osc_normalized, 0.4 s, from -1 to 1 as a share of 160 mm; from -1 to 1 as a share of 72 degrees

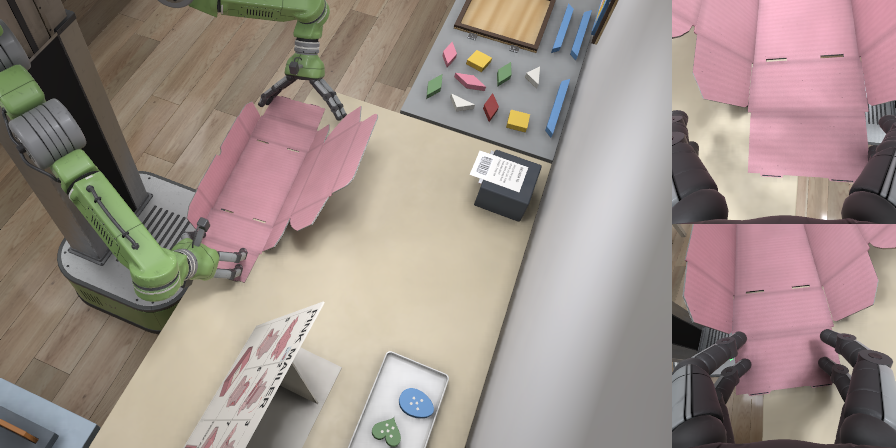R 481 -211 29, 2 67 -75, 100 -2 0, 82, tips 18 -49 146, 18 49 147, -18 50 147, -18 -49 147. L 474 222 17, 16 -57 -81, -99 -8 -14, 126, tips 19 101 127, 18 -102 128, -18 -102 129, -18 102 128. Base. Camera 939 -721 1179, -19 50 -85, 92 39 2

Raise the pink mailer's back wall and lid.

[0.000, 0.000, 0.000, 0.000, 0.000, 0.000, -0.31, 0.000, 0.000, 0.000, 0.000, 0.000, 0.000, 0.000, -0.008, -0.004, 0.000, 0.000, 0.000, 0.164, -0.005, -0.003, 0.002, 0.000, -0.046, -1.00, 0.000, 0.000, 0.000, 0.000, 0.000, 0.000, 0.000, 0.000, 0.000, 0.000, 0.000, 0.000, 0.000, 0.000, 0.000]
